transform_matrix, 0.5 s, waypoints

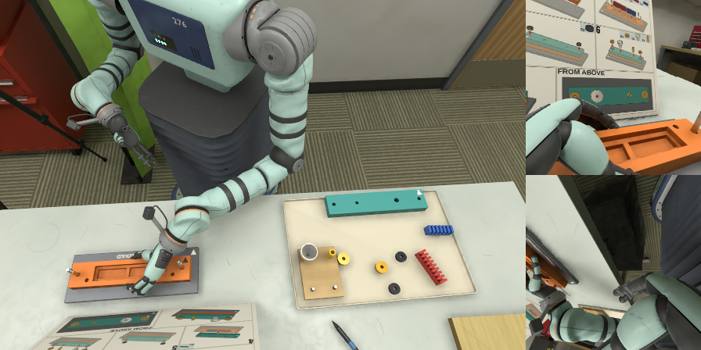R 307 -19 133, 43 87 25, -21 36 -91, 81, tips 13 -10 103, 18 89 104, 3 90 105. L 537 116 33, 44 -68 -59, -84 -54 0, 50, tips 12 -3 104, 17 -66 105, 3 -66 105. Base. Camera 550 440 792, -45 -21 -87, -47 88 3
right matrix: 0.876 -0.207 0.435 0.307 -0.344 0.361 0.867 -0.019 -0.337 -0.909 0.245 0.133; gripper: 0.081; thumb: 0.013 -0.010 0.103; index: 0.018 0.089 0.104; middle: 0.003 0.090 0.105
left matrix: 0.324 -0.840 0.435 0.537 -0.495 -0.542 -0.679 0.116 0.807 0.005 -0.591 0.033; gripper: 0.050; thumb: 0.012 -0.003 0.104; index: 0.017 -0.066 0.105; middle: 0.003 -0.066 0.105
base: 0.000 0.000 0.000

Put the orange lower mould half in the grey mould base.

right matrix: 0.877 -0.206 0.434 0.307 -0.345 0.360 0.867 -0.019 -0.335 -0.910 0.245 0.133
left matrix: 0.324 -0.840 0.435 0.536 -0.495 -0.542 -0.679 0.116 0.806 0.005 -0.592 0.033; gripper: 0.068; thumb: 0.013 0.007 0.104; index: 0.018 -0.080 0.105; middle: 0.003 -0.080 0.106
